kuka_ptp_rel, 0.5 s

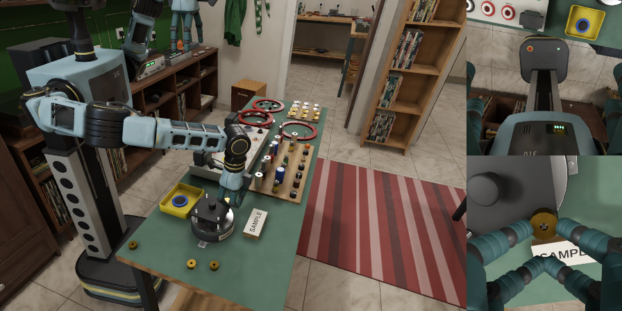R joints 99 26 -116 59 -71 76 138, 602 -215 102, 0 0 -100, 34 94 0, 17, tips 17 -16 130, 19 17 130, -19 5 127, -19 -5 127. L joints 154 -6 -128 46 -18 111 -46, 412 0 510, 0 0 -100, 0 -100 0, 112, tips 19 66 131, 19 -66 131, -19 -66 131, -19 66 131. Torso joints 674. Base. Camera 702 -811 680, -14 82 -56, 98 19 3

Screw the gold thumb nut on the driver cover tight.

R: PTP_REL {A1 0.22, A2 0.11, A3 -0.40, A4 0.19, A5 -0.04, A6 0.11, A7 6.31}
R: GRIP(1.9)
R: SET_thumb({thumb_x -0.2, thumb_y -3.3, thumb_z 2.2})
R: SET_index({index_x 0.0, index_y 2.7, index_z 2.2})
R: SET_middle({middle_x 0.0, middle_y 3.9, middle_z 3.0})
R: SET_ring({ring_x 0.0, ring_y -3.8, ring_z 3.0})
L: PTP_REL {A1 -0.06, A2 -0.06, A3 -0.01, A4 -0.12, A5 -0.01, A6 0.04, A7 -0.02}
